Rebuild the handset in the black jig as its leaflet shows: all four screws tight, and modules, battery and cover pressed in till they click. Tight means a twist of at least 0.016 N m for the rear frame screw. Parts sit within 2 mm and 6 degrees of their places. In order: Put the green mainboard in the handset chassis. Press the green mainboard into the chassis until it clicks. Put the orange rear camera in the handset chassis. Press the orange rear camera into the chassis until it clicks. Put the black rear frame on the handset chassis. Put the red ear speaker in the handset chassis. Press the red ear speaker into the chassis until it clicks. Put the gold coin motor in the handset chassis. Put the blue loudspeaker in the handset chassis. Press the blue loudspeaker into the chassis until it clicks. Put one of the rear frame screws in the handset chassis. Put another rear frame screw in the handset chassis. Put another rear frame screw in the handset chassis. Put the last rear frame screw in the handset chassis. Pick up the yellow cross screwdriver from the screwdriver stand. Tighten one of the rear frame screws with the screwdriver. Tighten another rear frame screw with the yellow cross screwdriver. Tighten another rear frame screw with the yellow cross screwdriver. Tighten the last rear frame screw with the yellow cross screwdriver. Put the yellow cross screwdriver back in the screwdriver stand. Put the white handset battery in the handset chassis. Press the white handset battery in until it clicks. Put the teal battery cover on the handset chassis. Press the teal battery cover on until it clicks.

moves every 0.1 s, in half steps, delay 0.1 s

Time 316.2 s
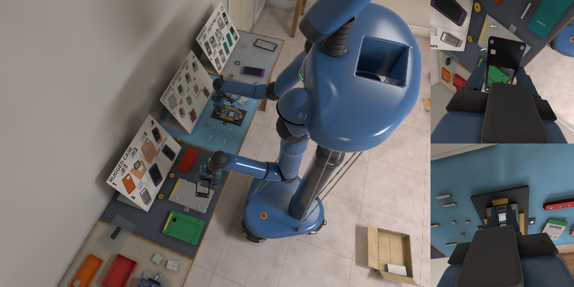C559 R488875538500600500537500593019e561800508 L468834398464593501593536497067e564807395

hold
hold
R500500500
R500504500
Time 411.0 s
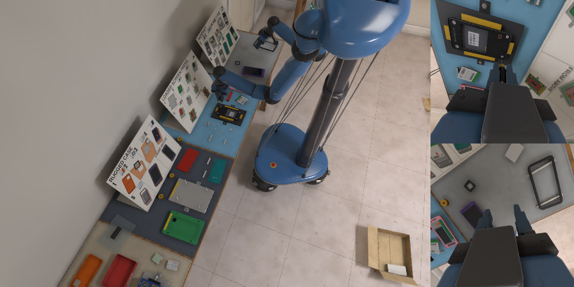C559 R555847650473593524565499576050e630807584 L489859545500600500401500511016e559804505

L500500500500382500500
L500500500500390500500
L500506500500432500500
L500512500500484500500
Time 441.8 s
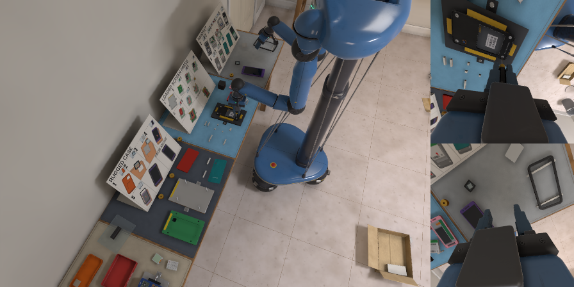C559 R555847650473593524565499576050e630807584 L513859520500600500600500501016e587807490

L500498500500382500500
L500500500500382500500
L500500500500382500500
L500500500500382500500
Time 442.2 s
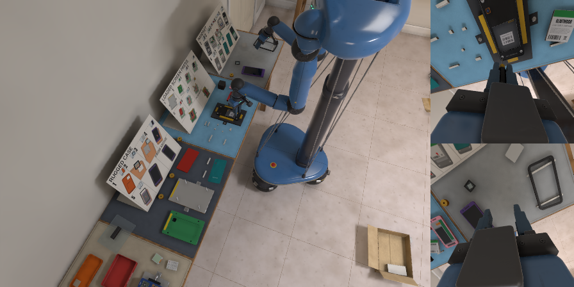C559 R555847650473593524565499576050e630807584 L513859520500600500561500579016e587807490

L500500500500384500500
L500500500500384500500
L501498498502382501500
L501498498502382501500
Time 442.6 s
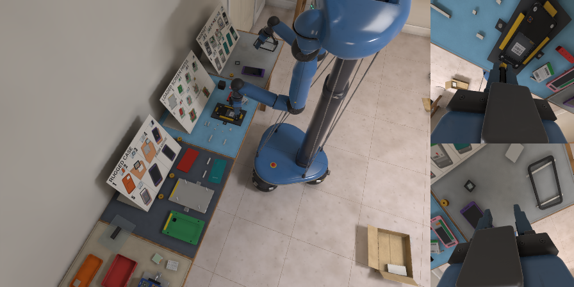C559 R555847650473593524565499576050e630807584 L513859520500600500477500597016e587807490

L500500500500382500500
L500500500498382499500
L500500500500382500500
L500500500500382500500
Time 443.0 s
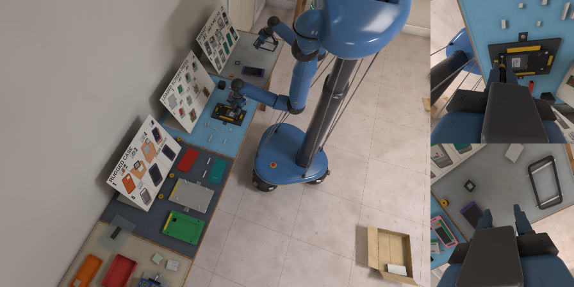C559 R555847650473593524565499576050e630807584 L513859520500600500410500543016e587807490

L500500500500382500500
L500498500500382500500
L500500500500390500500
L502508501499432502500
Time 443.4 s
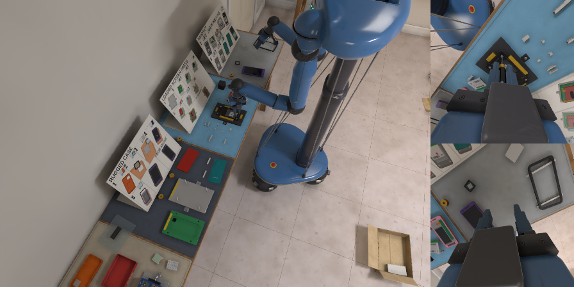C559 R555847650473593524565499576050e630807584 L513859520500600500410500457016e587807490

L502512501499484502500
L501508498500546500500
L500508500500594500500
L500508500500614500500
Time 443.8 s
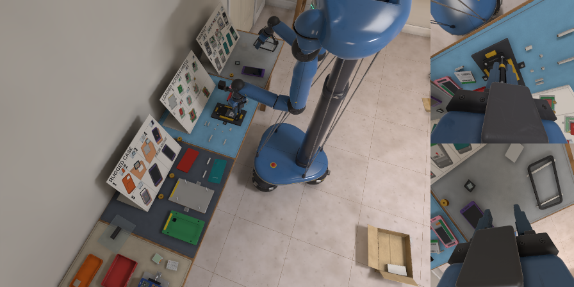C559 R556847650473593524565499576050e630807584 L514860520500600500408500462016e587807490

L500506500500620500500
L498506499501620498500
L498506499501620498500
L500506500500620500500
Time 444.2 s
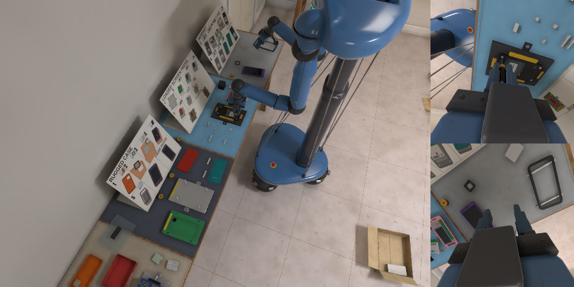C559 R555847650473593524565499576050e630807584 L514860520500600500407500538016e587807490

L500506500499620502500
L499506502500618500500
L500506500500620500500
L500506500500620500500
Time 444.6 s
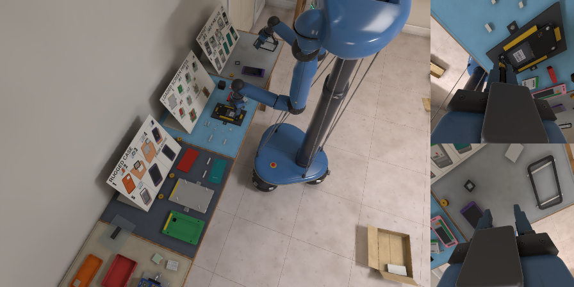C559 R556847650473593524565499576050e630807584 L514860520500600499482501598016e587807490

L497506501501620498500
L497506501501620498500
L500506500502620501500
L500506500502620501500
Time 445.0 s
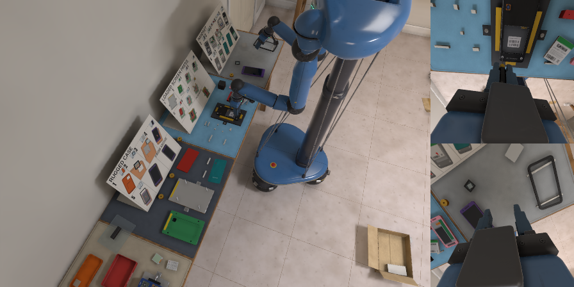C559 R555847650473593524565499576050e630807584 L513860520501600500566500575016e587807490

L499506502500620500500
L499506502500620500500
L500506500502620501500
L500506500502620501500
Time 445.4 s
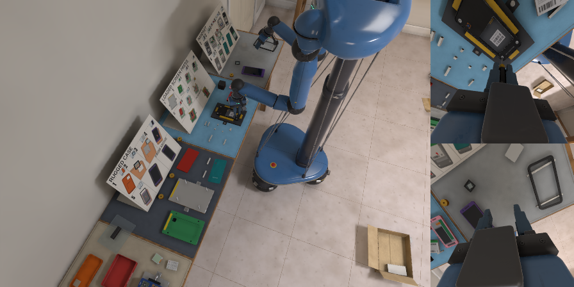C559 R555847650473593524565499576050e630807584 L514860520500600499600500495016e587807490

L499506502500620500500
L499506502500620500500
L497506501501612498500
L500506500502570501500
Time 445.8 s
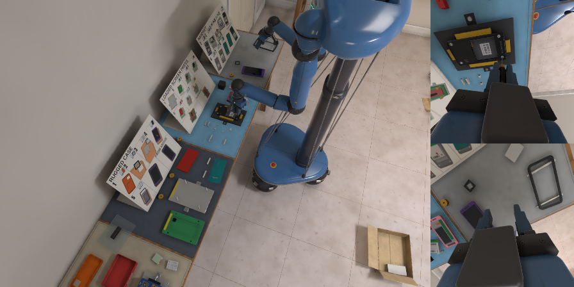C559 R556847650473593524565499576050e630807584 L513860520500600499559499419016e586807490

L500506500502526501500
hold
hold
L500500500
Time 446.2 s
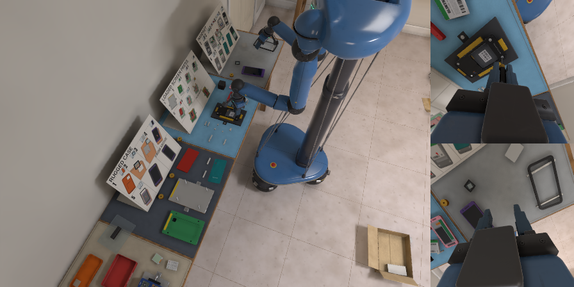C559 R556847650473593524565499576050e630807584 L513860520500600500541500409016e587807490

L499494502500492500500
L499492502500450500500
L499494502500406500500
L500498500500386500500
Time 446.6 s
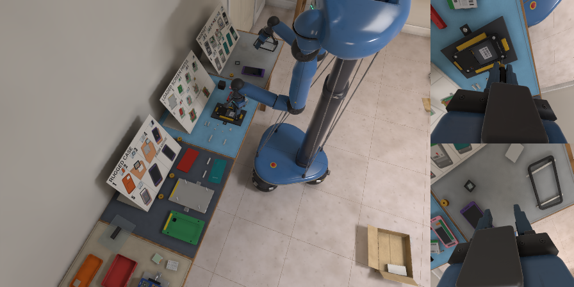C559 R555847650473593524565499576050e630807584 L513859520500600500564500423016e587807490

L501500498500384500500
L501500498500382500500
L500498500500382500500
L500498500500382500500
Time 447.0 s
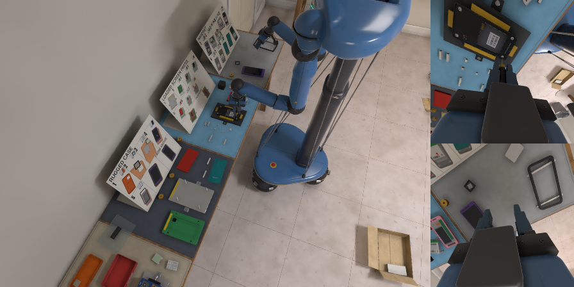C559 R555847650473593524565499576050e630807584 L513859520500600500599500512016e587807490

L500500500500382500500
L500500500500382500500
L500500500500382500500
L500500500500382500500
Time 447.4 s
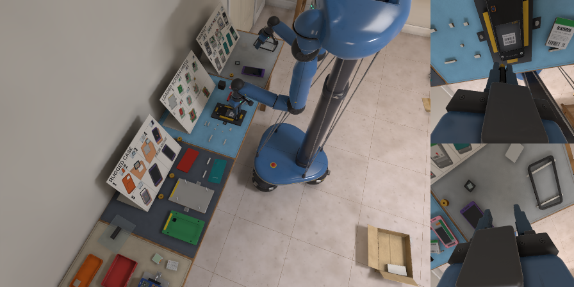C559 R555847650473593524565499576050e630807584 L513859520500600500552500585016e587807490

L500500500500382500500
L500500500500382500500
L500498500500382500500
L500498500500382500500
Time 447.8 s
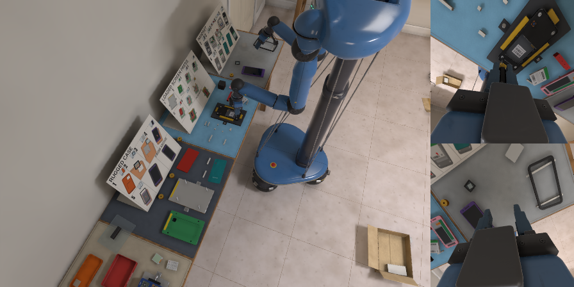C559 R555847650473593524565499576050e630807584 L513859520500600500466500594016e587807490

L500500500500384500500
L500500500500384500500
L500500500500382500500
L500500500500382500500
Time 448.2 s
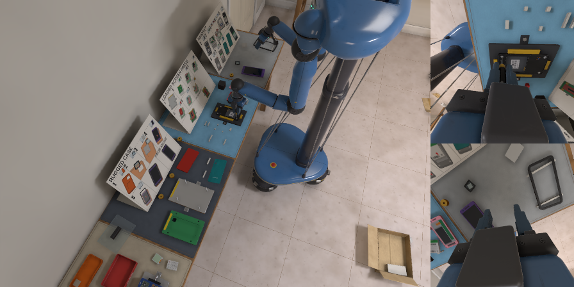C559 R555847650473593524565499576050e630807584 L513859520500600500410500543016e587807490

L500500500500382500500
L500498500500382500500
L502500501499390502500
L503506499499432502500
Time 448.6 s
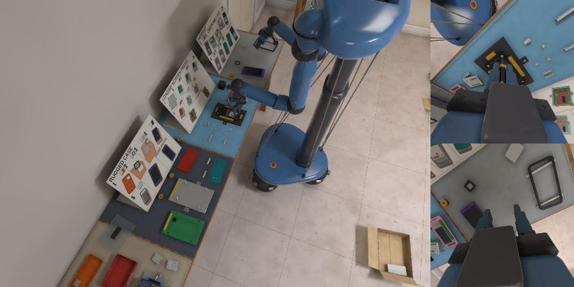C559 R555847650473593524565499576050e630807584 L513859520500600500415500448016e587807490

L501512498500484500500
L500510500500546500500
L499508502500594500500
L500506500500616500500
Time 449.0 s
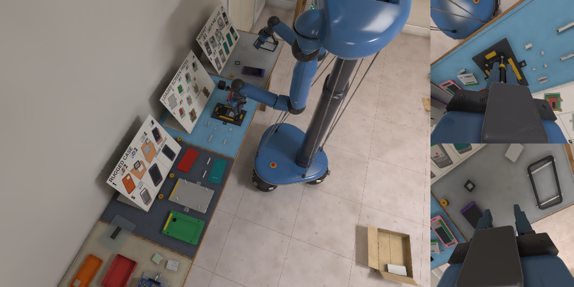C559 R556847650473593524565499576050e630807584 L514860520500600499404500471016e587807490

L497506501501620498500
L497506501501620498500
L500506500502620501500
L500506500502620501500
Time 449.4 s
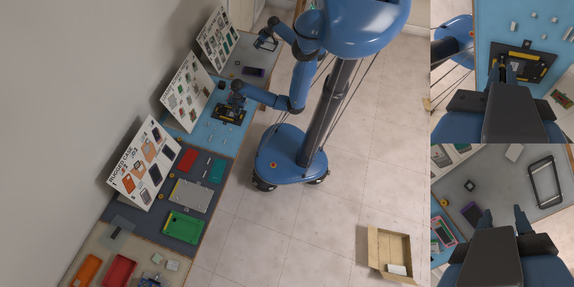C559 R555847650473593524565499576050e630807584 L513860520501600499412501547016e586807490

L499506502500620500500
L500506500500620500500
L500506500502620501500
L499506502500620500500
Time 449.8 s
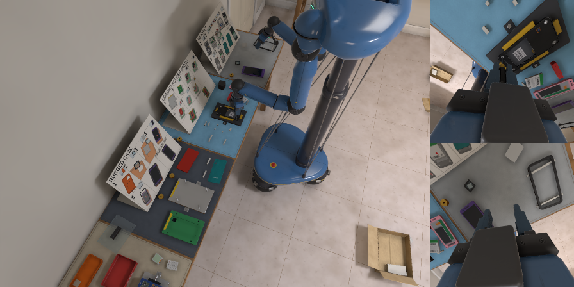C559 R555847650473593524565499576050e630807584 L514860520500600500493500600016e587807490

L499506502500620500500
L497506501501620498500
L498506499503620499500
L500506500502620501500
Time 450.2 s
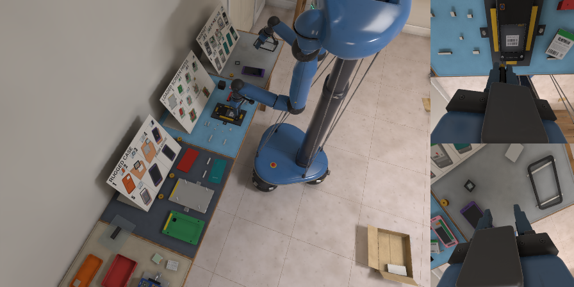C559 R556847650473593524565499576050e630807584 L513860520501600500574500567016e587807490

L500506500501620503500
L499506502500620500500
L499506502500620500500
L499506502500620500500
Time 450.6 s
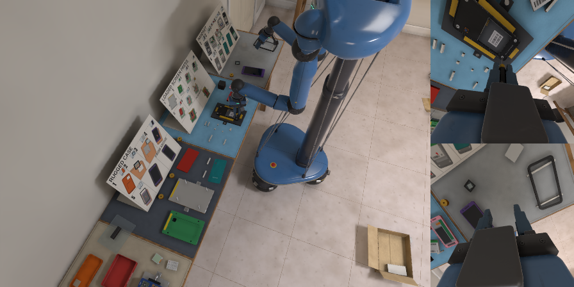C559 R556847650473593524565499576050e630807584 L513860520500600499599500484016e587807490

L500506500502620501500
L500506500502620501500
L499506502500612500500
L499506502500572500500
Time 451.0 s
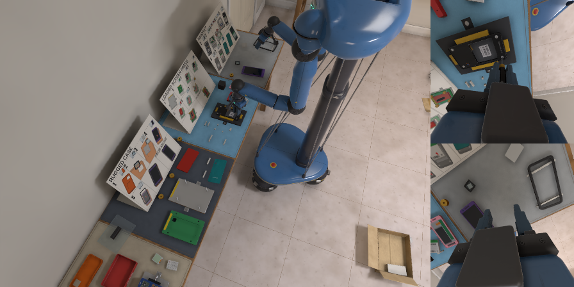C559 R556847650473593524565499576050e630807584 L513860520500600499552499414016e587807490

hold
L500506500
hold
hold
L500500500
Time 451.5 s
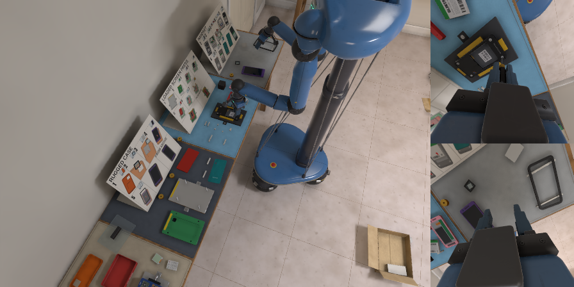C559 R555847650473593524565499576050e630807584 L513860520500600500542500409016e587807490

L499494502500494500500
L499492502500452500500
L499494502500406500500
L501498498502386501500
L501500498500382500500
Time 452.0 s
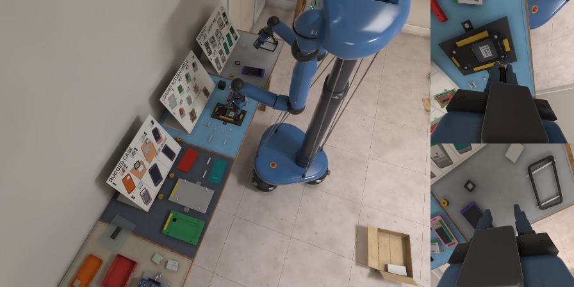C559 R555847650473593524565499576050e630807584 L513859520500600500579500438016e587807490

L502500501500382500500
L500500500500384500500
L500500500500382500500
L500498500500382500500
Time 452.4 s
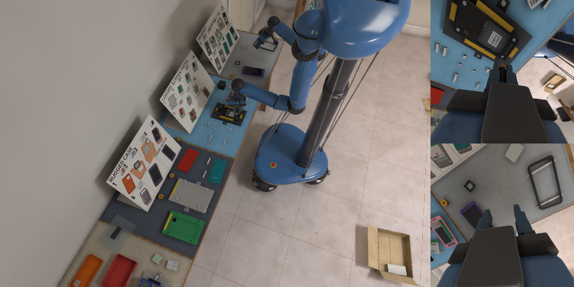C559 R555847650473593524565499576050e630807584 L513859520500600500597500523016e587807490

L500498500500384500500
L500500500500382500500
L500500500500382500500
L500500500500382500500
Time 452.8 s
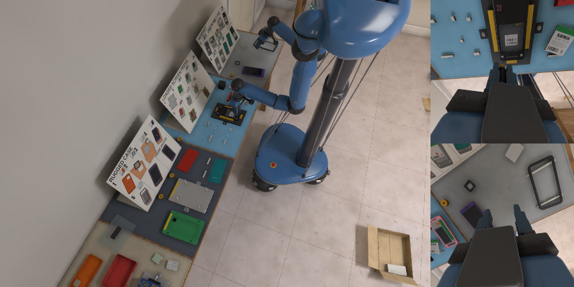C559 R555847650473593524565499576050e630807584 L513859520500600500542500591016e587807490

L500500500500382500500
L501500498502382501500
L501498498502382501500
L500498500500384500500
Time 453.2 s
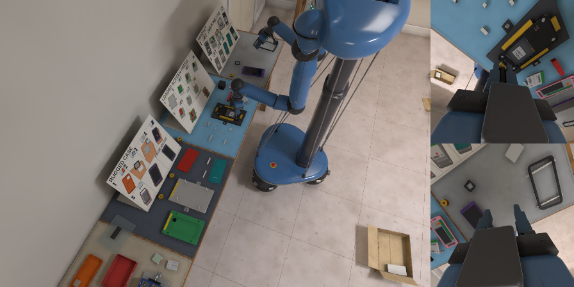C559 R555847650473593524565499576050e630807584 L513859520500600500455500590016e587807490

L499500502500382500500
L500500500500382500500
L500500500500382500500
L500500500500382500500
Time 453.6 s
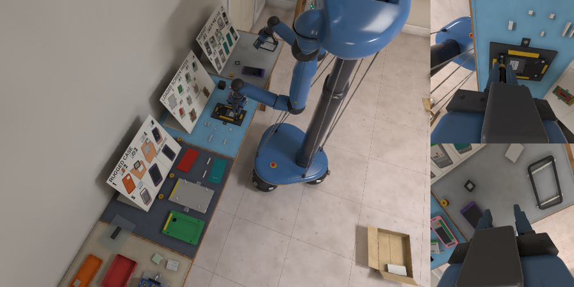C559 R555847650473593524565499576050e630807584 L513859520500600500402500521016e587807490

L500500500500382500500
L500500500500390500500
L500506500500432500500
L500512500500486500500
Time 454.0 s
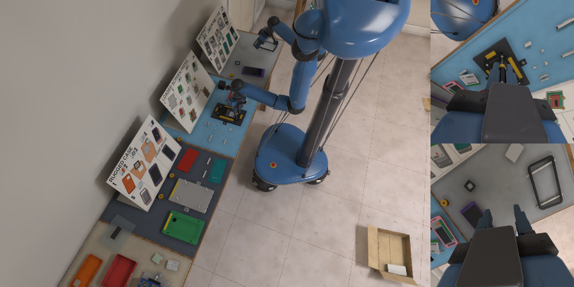C559 R555847650473593524565499576050e630807584 L513860520500600500415500448016e587807490

L500510500500546500500
L500508500500594500500
L500506500500614500500
L500506500500620500500
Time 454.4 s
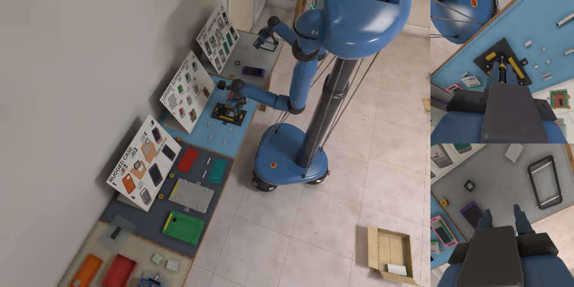C559 R556847650473593524565499576050e630807584 L513860520500600500402500482016e587807490

L500506500500620500500
L500506500502620501500
L500506500502620501500
L500506500500620500500
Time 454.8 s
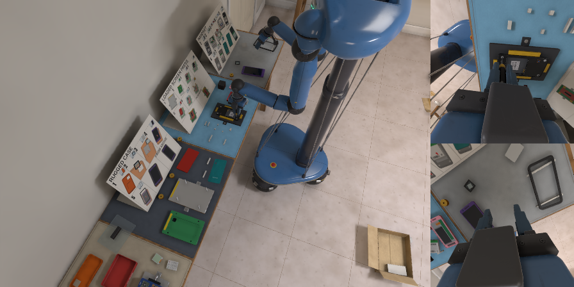C559 R556847650473593524565499576050e630807584 L514860520500600500425500566016e587807490

L500506500500620500500
L500506500500622500500
L500506500500620500500
L500506500500620500500
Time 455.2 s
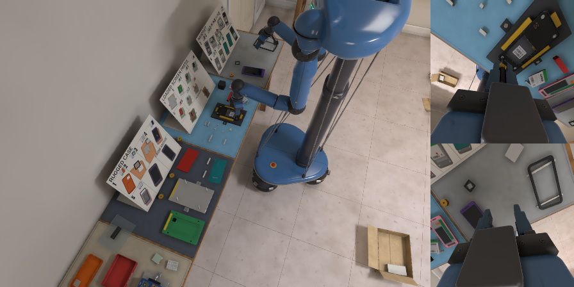C559 R555847650473593524565499576050e630807584 L514860520500600500505500600016e587807490

L500506500500620500500
L500506500500620500500
L500506500500620500500
L499506502500620500500
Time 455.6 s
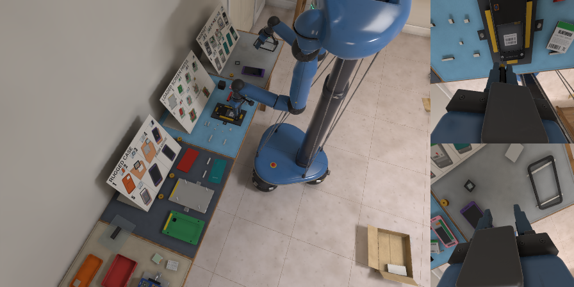C559 R555847650473593524565499576050e630807584 L514860520500600500574500568016e587807490

L499506502500620500500
L499506502500622500500
L499506502500620500500
L499506502500620500500
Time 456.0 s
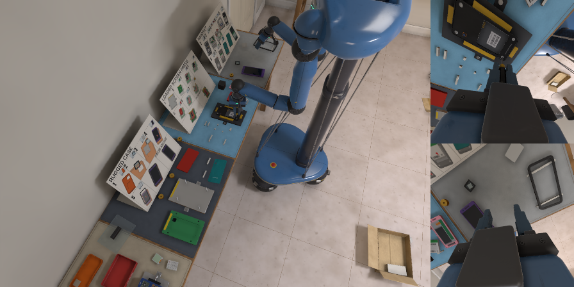C559 R555847650473593524565499576050e630807584 L514860520500600499596500473016e587807490

L497506501501620498500
L498506499503612499500
L500506500502572501500
hold
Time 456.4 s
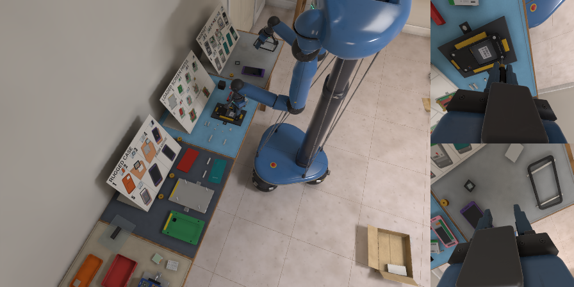C559 R555847650473593524565499576050e630807584 L513860520501600500546500411016e587807490

hold
hold
L500498500
L499492502500498500500
L494488504500482500500
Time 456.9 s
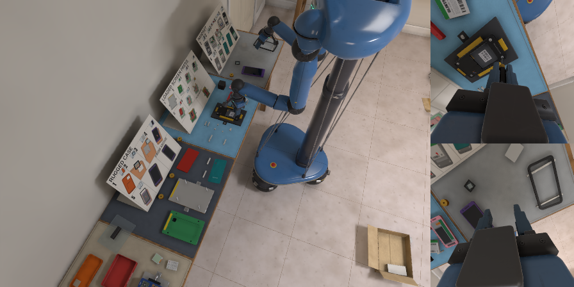C559 R555847650473593524565499576050e630807584 L513860520500600500542500409016e587807490

L489486504502458501500
L484486506500432500500
L479488508500412500500
L476492509500404500500
